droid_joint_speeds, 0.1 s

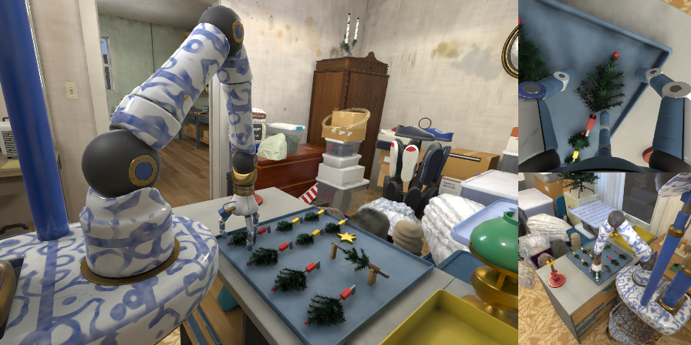R joints -22 39 3 126 -8 16 -47, 388 149 25, 0 -1 -100, 20 98 0, 96, tips 0 -56 147, 49 28 146, -49 28 146. Torso joints 578. Base. Camera 7 -445 456, 56 77 -29, 82 -58 5

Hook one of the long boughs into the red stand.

[0.00, 0.00, 0.00, 0.00, 0.00, 0.00, 0.00, 0.37, 0.000, 0.025, 0.000, -0.026, -0.016, 0.000, 0.026, -0.016, 0.000, 0.000, 0.000, 0.000, 0.00]
